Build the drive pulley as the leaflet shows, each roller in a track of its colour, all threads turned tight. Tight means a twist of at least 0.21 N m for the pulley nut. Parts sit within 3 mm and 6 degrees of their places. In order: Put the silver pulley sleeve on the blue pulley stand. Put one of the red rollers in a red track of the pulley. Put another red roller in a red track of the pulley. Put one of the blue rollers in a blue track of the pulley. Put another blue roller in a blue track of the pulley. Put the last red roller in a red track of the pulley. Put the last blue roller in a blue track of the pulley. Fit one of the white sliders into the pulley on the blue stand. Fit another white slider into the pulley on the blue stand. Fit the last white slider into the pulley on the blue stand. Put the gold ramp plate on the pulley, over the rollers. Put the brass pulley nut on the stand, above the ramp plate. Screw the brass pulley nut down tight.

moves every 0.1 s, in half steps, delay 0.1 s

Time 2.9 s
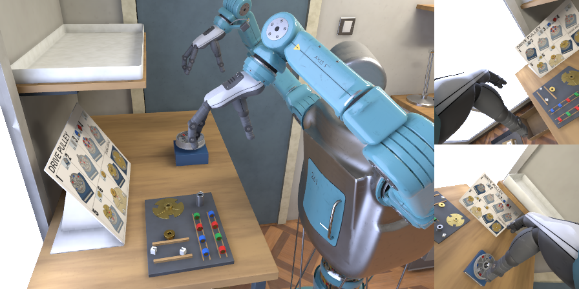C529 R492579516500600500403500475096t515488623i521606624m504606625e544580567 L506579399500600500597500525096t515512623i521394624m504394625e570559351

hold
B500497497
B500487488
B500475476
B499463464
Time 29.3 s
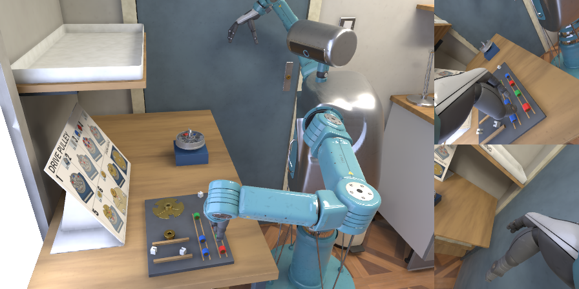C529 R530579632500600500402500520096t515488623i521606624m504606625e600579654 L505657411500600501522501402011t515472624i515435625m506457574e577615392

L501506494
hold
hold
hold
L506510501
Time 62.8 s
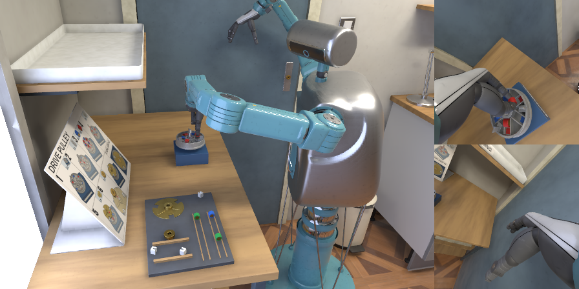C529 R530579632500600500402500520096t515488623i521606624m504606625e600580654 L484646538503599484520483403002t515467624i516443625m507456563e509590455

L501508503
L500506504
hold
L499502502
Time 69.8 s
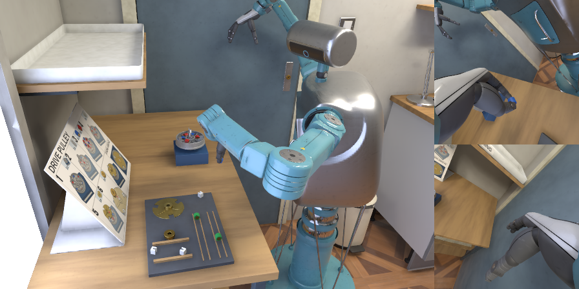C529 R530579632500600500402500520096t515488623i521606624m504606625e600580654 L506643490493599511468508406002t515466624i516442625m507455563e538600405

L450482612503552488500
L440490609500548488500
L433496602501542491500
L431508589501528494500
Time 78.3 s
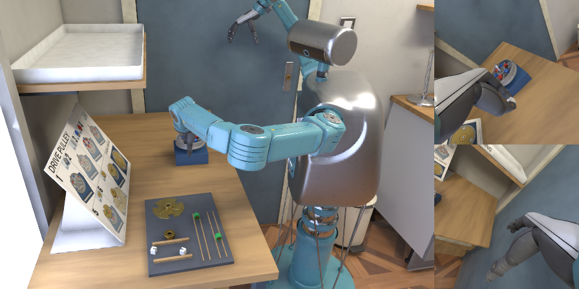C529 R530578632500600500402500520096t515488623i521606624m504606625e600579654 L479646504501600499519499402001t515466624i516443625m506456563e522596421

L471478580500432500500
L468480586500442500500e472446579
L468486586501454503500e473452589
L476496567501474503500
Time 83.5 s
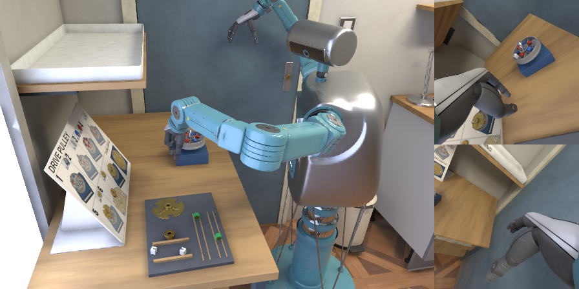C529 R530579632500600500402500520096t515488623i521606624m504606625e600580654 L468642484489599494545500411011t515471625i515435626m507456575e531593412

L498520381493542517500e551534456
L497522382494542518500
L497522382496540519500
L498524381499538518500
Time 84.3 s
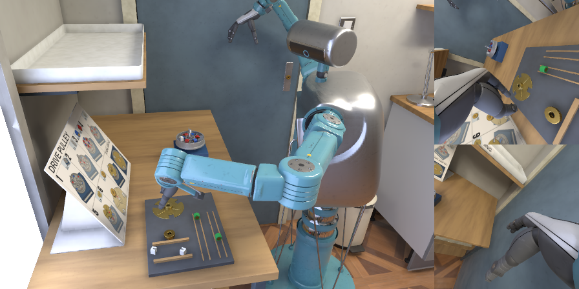C529 R530579632500600500402500520096t515488623i521606624m504606625e600580654 L466651433464593504491501400011t515471625i515435626m507456575e548606399

L497528398499510506500
L497526419498504503500e478498510
L496522444
L497514470
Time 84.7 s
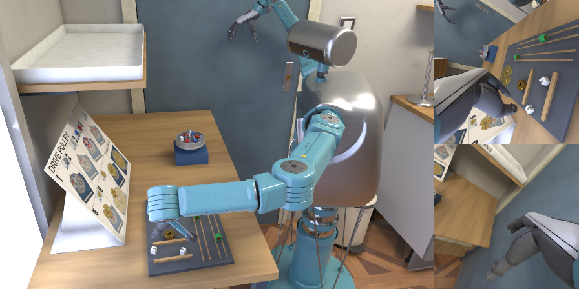C529 R530579632500600500402500520096t515488623i521606624m504606625e600580654 L466657412460591509481501402011t515471625i515435626m507456575e544607401

L500510488498500499500
hold
hold
hold
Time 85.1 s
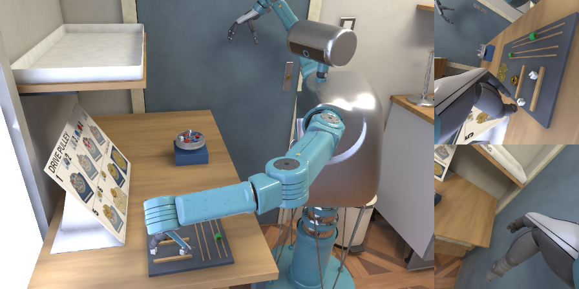C529 R530579632500600500402500520096t515488623i521606624m504606625e600580654 L466659408460591508480500402011t515471625i515435626m507456575e542607402

L496510500
L491522499500502500500
L493528500
L495528501499502502500
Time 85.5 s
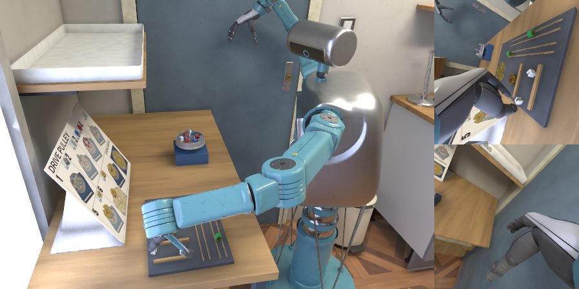C529 R530579632500600500402500520096t515488623i521606624m504606625e600580654 L464662408460591508480500402011t515471625i515435626m507456575e541608403

L498526499
L498522499t500497500i500505500
L498514499t500494500i501507500
L500506500i501507500
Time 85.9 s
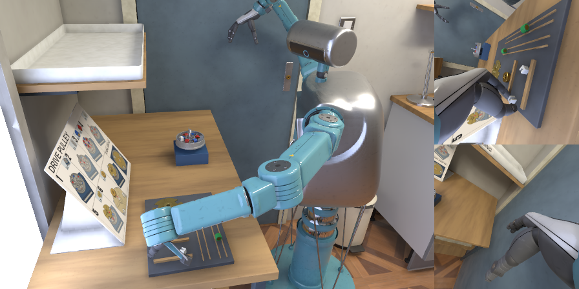C529 R530579632500600500402500520096t515488623i521606624m504606625e600580654 L464667408460591508479500402008t515470625i515437626m507456575e539609404

Lt500495500i501508500
Lt500499500i500505500
Lt500495498i501507497m500500499
Lt501489496i502511495m500500497
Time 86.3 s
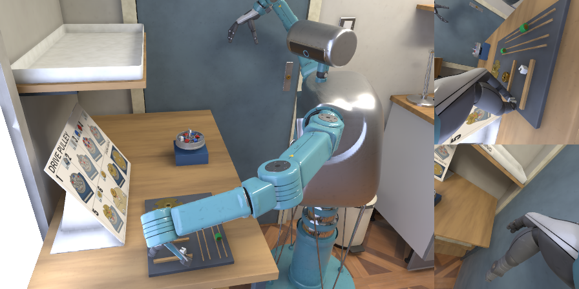C529 R530579632500600500402500520096t515488623i521606624m504606625e600580654 L464667408460591508479500402003t515467625i516443627m507456575e539610404

Lt501485495i502513494
L500498500m500500497
L500488500m500500497
L500476504t502486496m500500497
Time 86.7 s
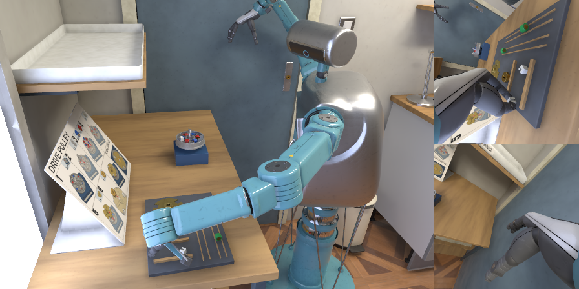C529 R530579632500600500402500520096t515488623i521606624m504606625e600580654 L464667408460591508479500402001t515466624i516444625m507456572e539610404

L504460521m500500497
L509448545
L515446576501502498500m500500497
L520452600
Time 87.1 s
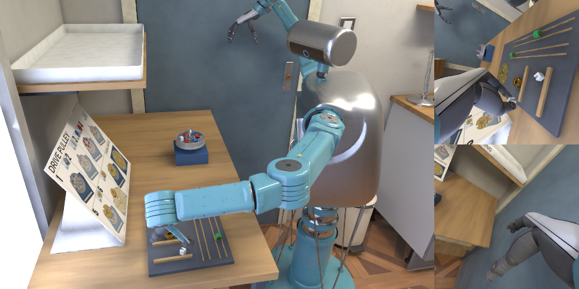C529 R530579632500600500402500520096t515488623i521606624m504606625e600580654 L465658414460591508479499402001t515466624i516443626m507456568e543607401

L521460614500502500500
L522466620500504500500t502487496m500500497
L524472621e502488497
L524476621503504499500e492484502
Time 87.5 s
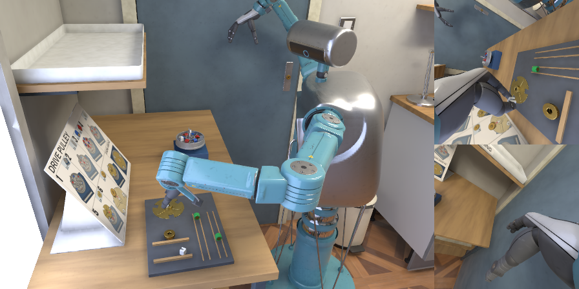C529 R530579632500600500402500520096t515488623i521606624m504606625e600580654 L469650436460591508478499403001t515466624i516443626m507456566e549606398

L525478624503506499500m500499498
L525482624501506498500
L523482623501506498500
L524484621502506501500
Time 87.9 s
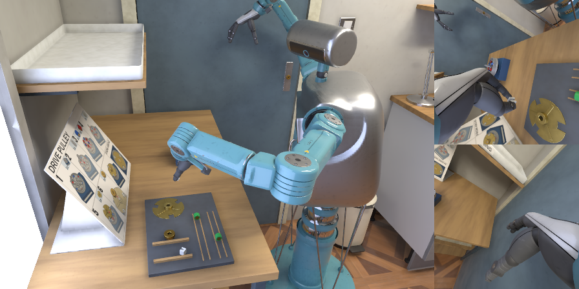C529 R530579632500600500402500520096t515488623i521606624m504606625e600580654 L474645462461591509474499403002t515466624i516443626m507455563e545603400

L524486621502506501500e453474533
L523486623501506498500e445468542
L523488623e443466553
L523492623502504501500e444464560
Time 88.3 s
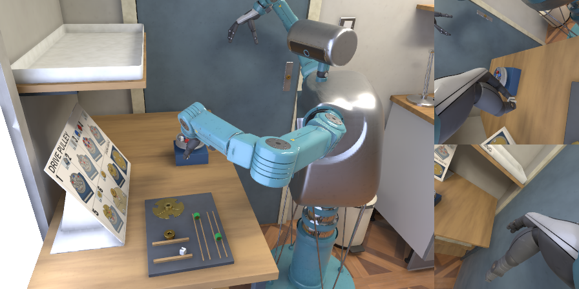C529 R530578632500600500402500520096t515488623i521606624m504606625e600579654 L479642488461591511470499404002t515466624i516443626m507455563e535598408

L523492623502504501500
L524496621500504500500
L523500614
L519504602502502501500e461472574
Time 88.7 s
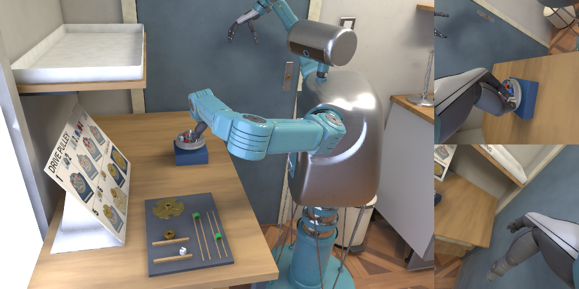C529 R530579632500600500402500520096t515488623i521606624m504606625e600580654 L485641518462592512468499405002t515466624i516443626m507455563e522590423

L514508575e473476561
L509512547
L504510521
L501504505
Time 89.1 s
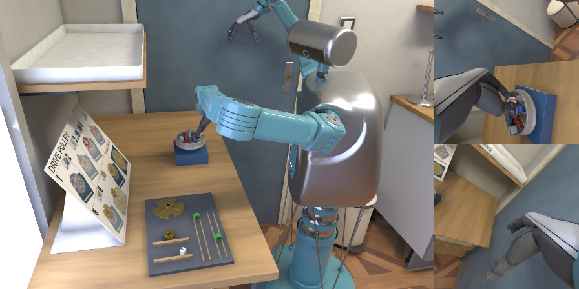C529 R530579632500600500402500520096t515488623i521606624m504606625e600580654 L488642533461591513467499406002t515466624i516443626m507455563e516585436

hold
hold
hold
L500500500501498498500
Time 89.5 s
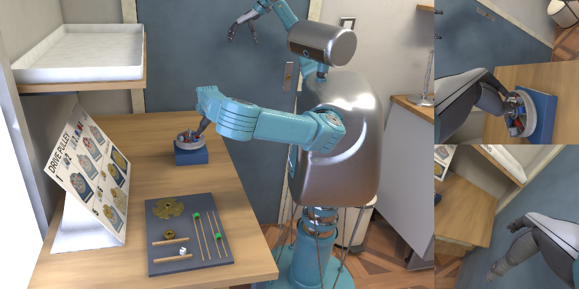C529 R530579632500600500402500520096t515488623i521606624m504606625e600580654 L488643533461591513467500406002t515466624i516443626m507455563e515586437

L502500501499492497500
L502502501499492497500
L501504503498496499500
L500506500
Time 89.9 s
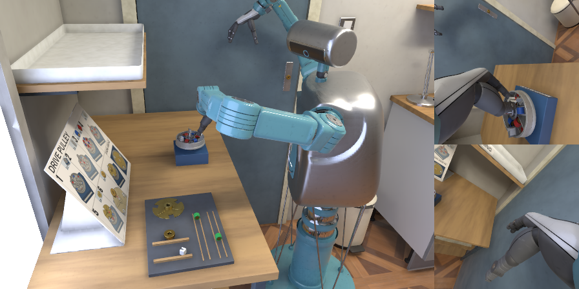C529 R530579632500600500402500520096t515488623i521606624m504606625e600580654 L488643533462592511471500404002t515466624i516443626m507455563e515585437

hold
L500504500
L500504500
L500506500
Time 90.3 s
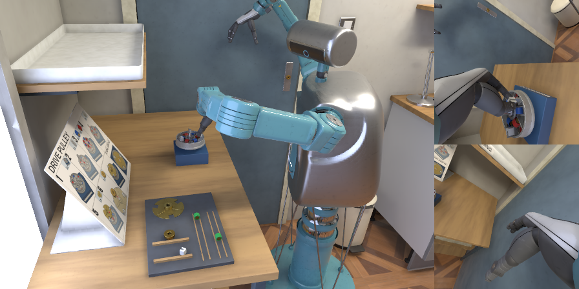C529 R530579632500600500402500520096t515488623i521606624m504606625e600580654 L488644533462592511471499404002t515466624i516443626m507455563e515585438

L500508500
L500510500
L501510498
L501508498
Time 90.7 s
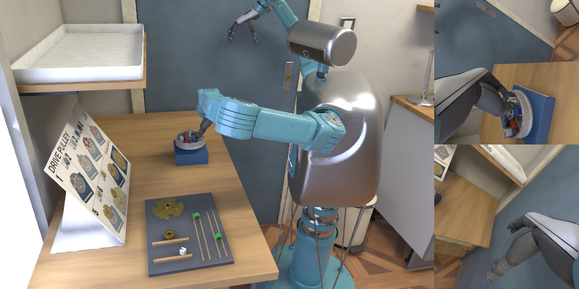C529 R530579632500600500402500520096t515488623i521606624m504606625e600580654 L488646533462592511471499404002t515466624i516443626m507455563e515585438

L500508500
L500506500t501493498i501507498
L502504501t500499500i500501500
Lt500501500i500499500
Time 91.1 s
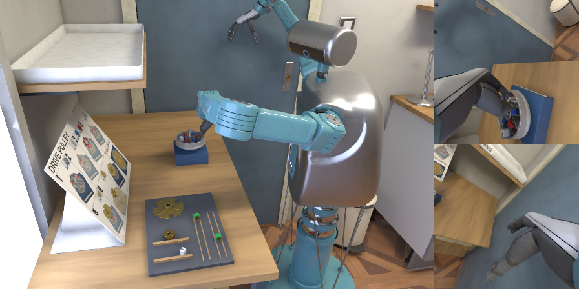C529 R530579632500600500402500520096t515488623i521606624m504606625e600580654 L488647533462592511471499404002t515466624i516443626m507455563e515586438

L500500500t500502500i500499500
Lt500502500i500498500
Lt500503500i499498500
Lt500504500i499495499m500501504
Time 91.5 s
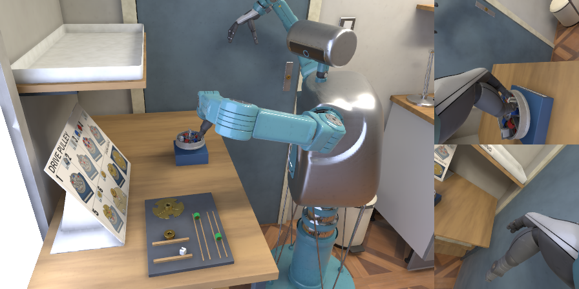C529 R530579632500600500402500520096t515488623i521606624m504606625e600580654 L488647533462592511471499404006t515468624i516440626m507455563e515586438

Lt501502500
Lm499501508
Lm499500505
Lm499499504
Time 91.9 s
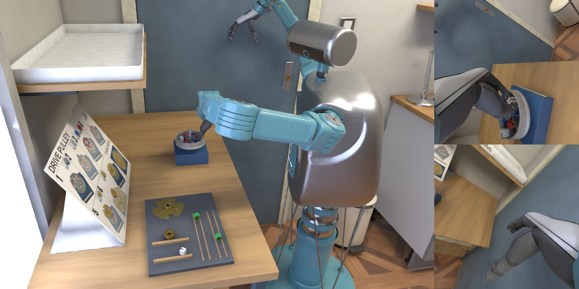C529 R530579632500600500402500520096t515488623i521606624m504606625e600580654 L488647533462592511471499404010t515471624i515436625m506456569e515586438

Lm500500502
Lm500500502
Lm500500502
Lm500500502
L500494500m500500502
L500484500
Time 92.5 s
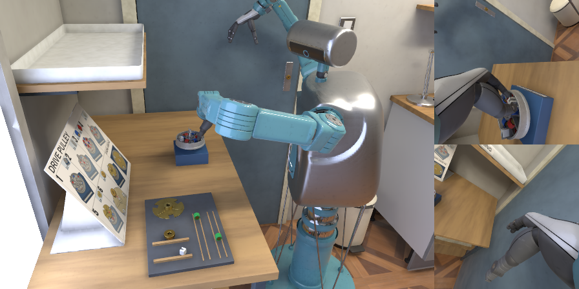C529 R530579632500600500402500520096t515488623i521606624m504606625e600580654 L488647533462592511471499404010t515471624i515435625m506456573e515586438

L498472487m500500501
L498464464
L498470432500496500500e534498439
L497482403500488500500e550506416
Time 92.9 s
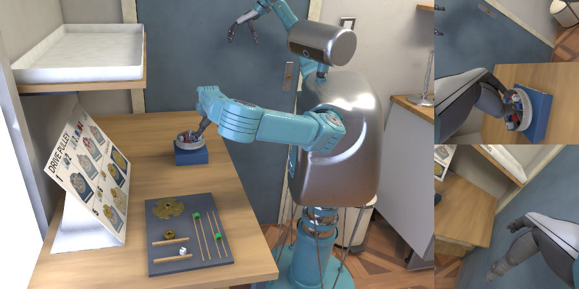C529 R530579632500600500402500520096t515488623i521606624m504606625e600580654 L488641528462592511472499404010t515471624i515435625m506456574e517585434

L497494387501478498500e561516408
L496504384500466500500e569520411
L496508384500456500500e574526418
L496510384498450499500e577532425
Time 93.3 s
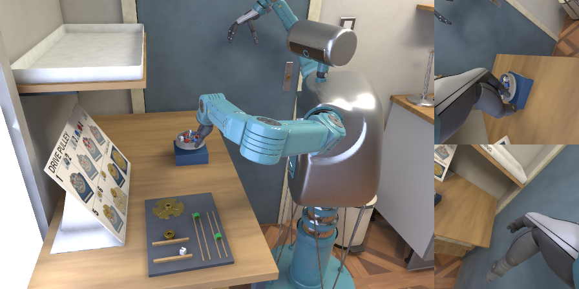C529 R530579632500600500402500520096t515488623i521606624m504606625e600580654 L487640506461592505487500401010t515471624i515435625m506456574e529588415

L496512384498446499500
L494516385500442500500
L494518385500440500500
L494518385497440501500
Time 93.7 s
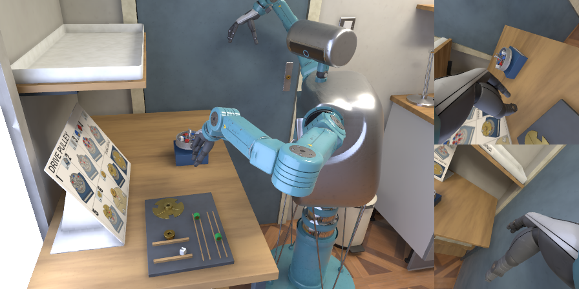C529 R530579632500600500402500520096t515488623i521606624m504606625e600580654 L486643478463592488532501405010t515471624i515435625m506456574e546598401

L494518385497440501500
L494520385497440501500
L494522385498444499500
L492524384498448499500e552544491
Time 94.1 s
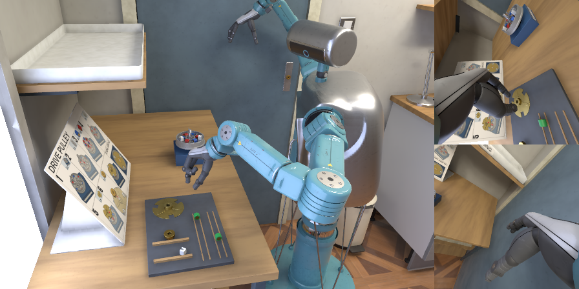C529 R530579632500600500402500520096t515488623i521606624m504606625e600580654 L485647452471592473569500428010t515471624i515435625m506456574e561610394

L492524384497452501500e547546495
L492526384497458501500
L493528389497470501500
L495530397498484499500
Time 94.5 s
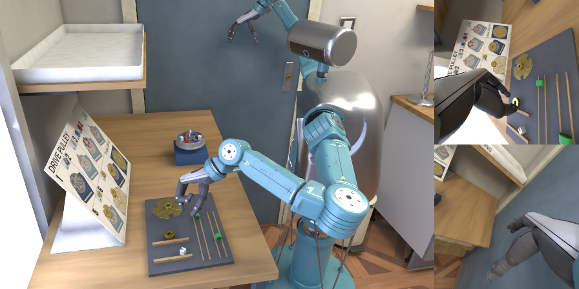C529 R530579632500600500402500520096t515488623i521606624m504606625e600580654 L484653427482592464589500455010t515471624i515435625m506456574e572619393

L495524418500494500500
L499520443e521520503
L499514469
L500508488
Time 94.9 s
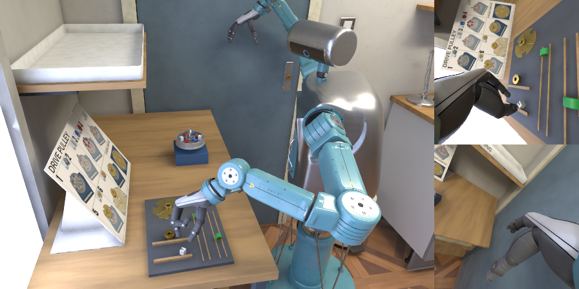C529 R530579632500600500402500520096t515488623i521606624m504606625e600580654 L484658411484592464591500459010t515471624i515435625m506456574e579624393

hold
hold
hold
L497510498
L495522497
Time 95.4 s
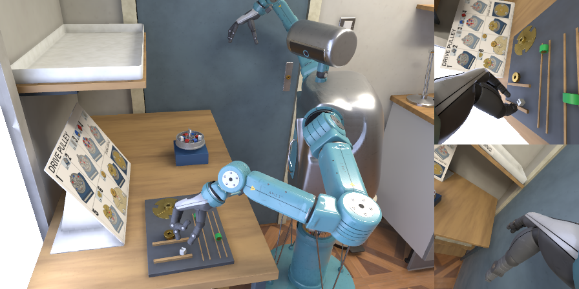C529 R530579632500600500402500520096t515488623i521606624m504606625e600580654 L484659410484592463591500459010t515471624i515435625m506456574e580624393

L495528497497502501500
L497526498
L498526499
L498522499t500497500i500502500
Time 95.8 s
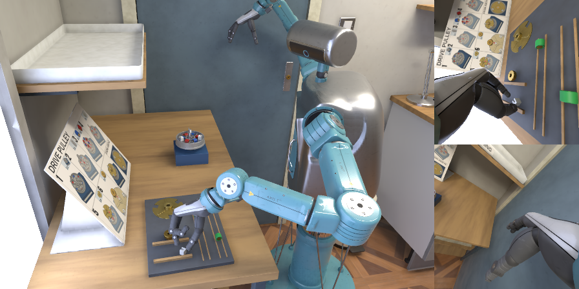C529 R530579632500600500402500520096t515488623i521606624m504606625e600580654 L483664410483591463591500458010t515471624i515435625m506456574e580624393

L500514500t500495500i501504500
Lt500495500
Lt500496500i501504500
Lt500496500i500504500
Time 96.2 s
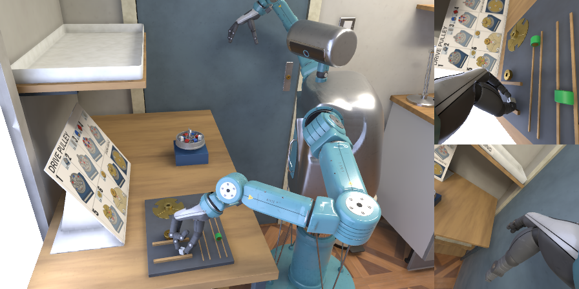C529 R530579632500600500402500520096t515488623i521606624m504606625e600580654 L483667410483591462591500458005t515467624i516438625m506456574e580624393

Lt500501500i500501500
Lt500496498i500504498
Lt500491497i501509497m500500497
L500498500t501487496i502512496
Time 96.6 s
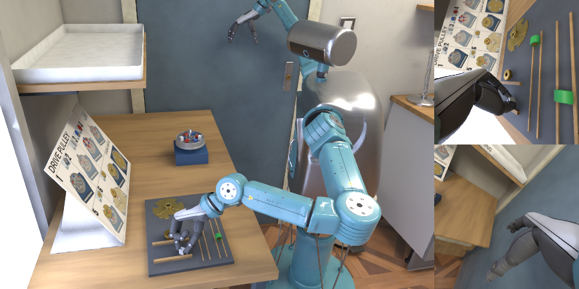C529 R530579632500600500402500520096t515488623i521606624m504606625e600580654 L483667409483591462591500458002t516465624i516440625m506456574e580624393

L500488500t500492498i501507498m500500497
L500476504t500496499i500503499m500500497
L497462524m500500497
L497454549m500500497e472490500
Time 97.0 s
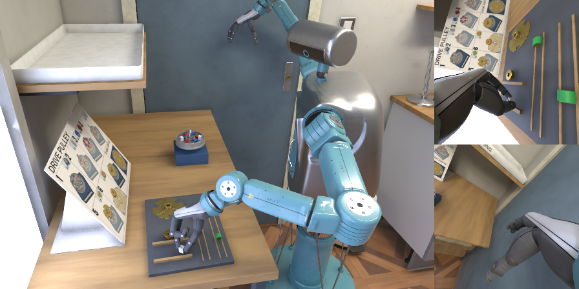C529 R530579632500600500402500520096t515488623i521606624m504606625e600580654 L483664410483591462591500458001t515464624i516441625m506456570e580624393

L496450581500504500500i501504499m500500497e459480499
L496450605500508500500e444464500
L495456615501516498500
L495460618500522500500t501494498i501506498m500500498
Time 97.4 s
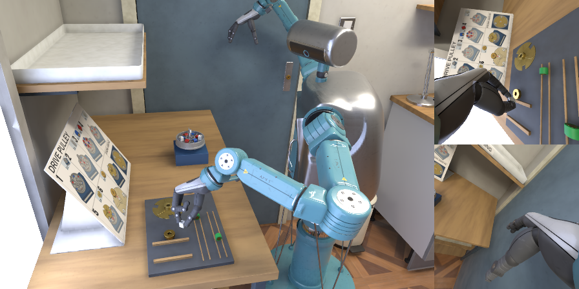C529 R530579632500600500402500520096t515488623i521606624m504606625e600580654 L482654426482591463590500456001t515464624i516440625m506456567e571619393

L497466619500526500500t501493498i501507498m500500497
L497468619501530498500t500496499i500504499
L494468620501532498500m500500499
L496470621502534501500m500500501
